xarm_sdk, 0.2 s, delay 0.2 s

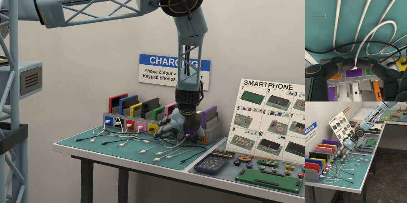R 692 -506 24, 62 1 -78, 19 97 16, 0, tips 0 -14 157, 30 115 165, 0 8 160, -30 118 163. Camera -938 -542 495, 97 10 -20, 12 -99 5
arm.set_servo_cartesian([692.2, -506.3, 23.7, 168.6, 37.1, 162.2])
arm.set_gripper_position(0)
arm.move_thumb(0.0, -14.2, 157.3)
arm.move_index(30.3, 114.8, 164.7)
arm.move_middle(0.0, 8.3, 159.6)
arm.move_ring(-30.3, 118.1, 162.6)

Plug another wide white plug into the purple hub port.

arm.set_servo_cartesian([700.1, -504.9, 23.6, 168.6, 37.1, 162.4])
arm.set_gripper_position(3)
arm.move_thumb(0.0, -7.6, 154.1)
arm.move_index(30.3, 106.1, 170.8)
arm.move_middle(0.0, -1.3, 154.1)
arm.move_ring(-30.3, 111.3, 167.1)
